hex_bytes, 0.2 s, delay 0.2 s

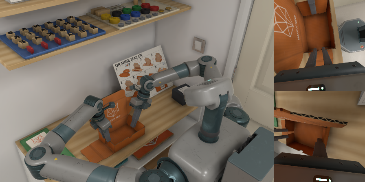R -3 1013 1123, -28 93 -25, 69 38 62, 0. L -140 991 998, 17 97 17, 66 1 -75, 24. Base. Camera 1055, 1 57 82, 100 -2 0

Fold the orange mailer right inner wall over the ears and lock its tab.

8028258056AA800817FFF7FC8027FE800800800C5D800800800
